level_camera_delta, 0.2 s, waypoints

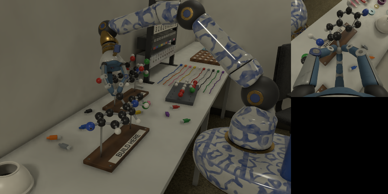R -84 351 946, 19 71 -68, -96 29 4, 14, tips 0 -16 147, 12 7 147, -13 8 147. Base. Camera 1306, 3 36 93, 100 -7 0

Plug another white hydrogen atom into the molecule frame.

R499500500500501500503t500498500i502501500m498501500 B500500500
